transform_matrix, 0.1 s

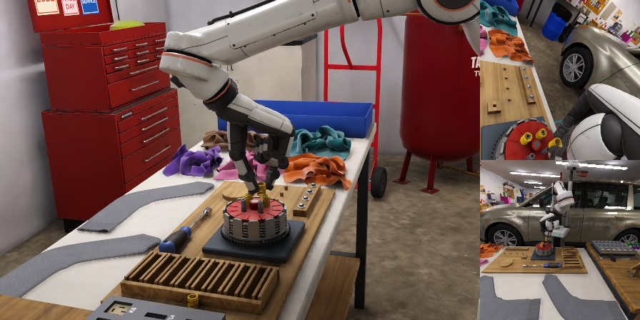R 603 154 146, -1 -2 -100, -43 -90 2, 2, tips 21 50 176, 22 84 178, 10 64 89, -14 61 80, -31 59 72. Base. Camera 10 933 506, 61 -73 -30, -78 -63 -4
matrix: 0.905 -0.426 -0.007 0.603 -0.426 -0.904 -0.017 0.154 0.001 0.019 -1.000 0.146; gripper: 0.002; thumb: 0.021 0.050 0.176; index: 0.022 0.084 0.178; middle: 0.010 0.064 0.089; ring: -0.014 0.061 0.080; little: -0.031 0.059 0.072
base: 0.000 0.000 0.000

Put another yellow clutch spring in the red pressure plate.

matrix: 0.908 -0.418 -0.004 0.604 -0.418 -0.908 -0.010 0.156 0.000 0.011 -1.000 0.143; gripper: 0.000; thumb: 0.023 0.060 0.174; index: 0.023 0.075 0.175; middle: 0.009 0.064 0.089; ring: -0.014 0.062 0.079; little: -0.030 0.059 0.072
